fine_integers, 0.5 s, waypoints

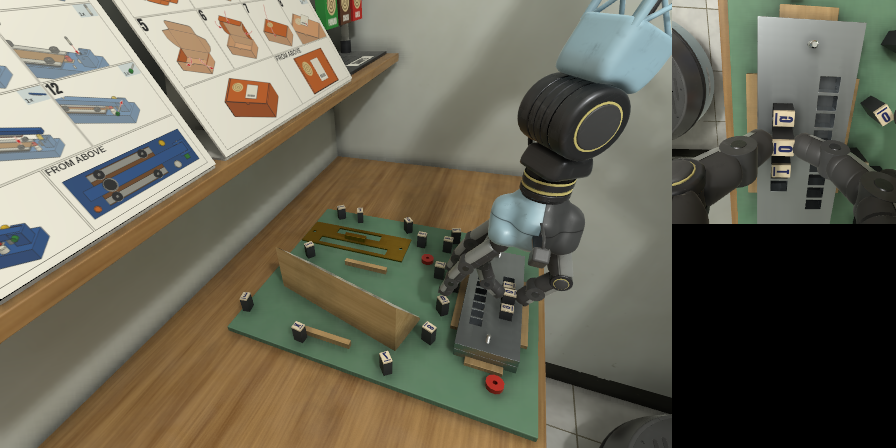R 636 114 85, 4 1 -100, 100 -2 4, 13, tips 0 -20 175, 30 95 176, 0 16 178, -30 95 176. Camera 696 589 511, 37 -74 -56, -91 -40 -8
63601,11356,8477,22264,21786,567,1320,0,-2002,17534,3034,9480,17644,0,1648,17751,-3034,9505,17601

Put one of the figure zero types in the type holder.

63601,11355,7277,22332,21661,447,0,0,-1393,17344,3034,9465,17654,0,665,17415,-3034,9511,17595
